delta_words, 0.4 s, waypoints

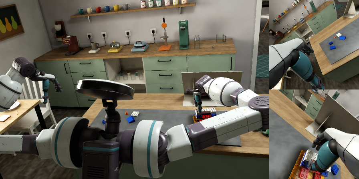R 324 851 1430, 1 100 0, 9 0 100, 54, tips 21 21 153, 34 95 154, 9 95 154. L -558 567 1275, 0 100 0, -29 0 -96, 119, tips 21 14 152, 30 -130 154, 6 -130 154. Base. Camera 962, -5 42 90, 99 13 0

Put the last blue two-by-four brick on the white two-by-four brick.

R right 37 up 22 near 15 cw 21 close 10t500505500i500495500m500495500 L right 0 tipaway 0i500500500m500500500 B500500500
